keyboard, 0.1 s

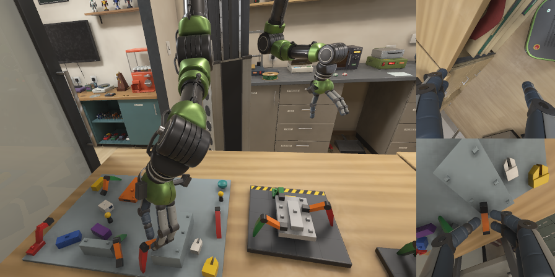R -145 389 282, -16 93 -33, 76 -10 -64, 16, tips 0 -17 145, 12 16 147, -12 16 147. L 473 364 803, 19 91 -37, -40 42 81, 126, tips 0 75 145, 12 -74 147, -12 -74 147. Base. Camera 1312, -4 48 87, 100 8 0

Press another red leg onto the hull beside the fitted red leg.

R> f1 w1 x9 thumb 0 2 0 index 0 -2 0 middle 0 -2 0
